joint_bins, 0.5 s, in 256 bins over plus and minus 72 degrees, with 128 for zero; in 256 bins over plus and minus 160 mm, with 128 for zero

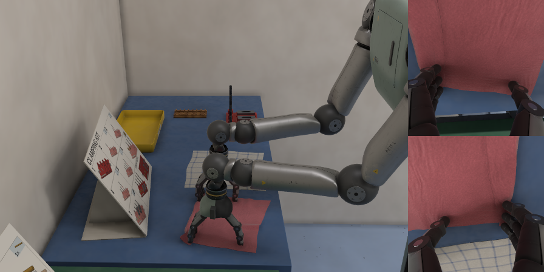R joints 18 -4 -13 75 4 -92 18, 565 -126 857, 3 0 -100, 99 -15 3, 97, tips 0 -59 144, 23 56 147, 0 56 147, -23 55 146. L joints 19 -5 -16 73 2 -92 5, 562 93 857, 1 0 -100, -99 17 -1, 123, tips 0 71 144, 23 -70 146, 0 -70 146, -23 -71 146. Torso joints 905. Base. Camera 518 1167 1699, 6 -90 -43, -100 -6 -2

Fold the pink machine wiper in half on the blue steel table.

128 128 128 128 128 128 128 195 128 138 130 128 125 128 128 124 128 128 125 128 128 128 128 129 128 128 128 234 128 117 131 128 133 130 128 133 130 128 133 130 128 128 128 128
